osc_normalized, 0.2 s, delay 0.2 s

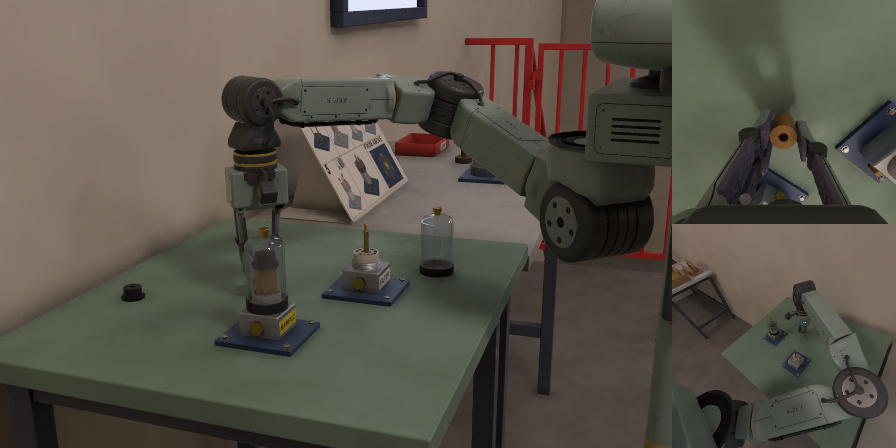R 691 112 51, 0 0 -100, -68 -73 0, 26. Base. Camera 41 1046 434, 47 -84 -28, -88 -48 -2

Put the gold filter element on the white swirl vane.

[-0.155, -0.091, 0.180, 0.000, 0.000, 0.000, 0.69, 0.000, 0.000, 0.000]
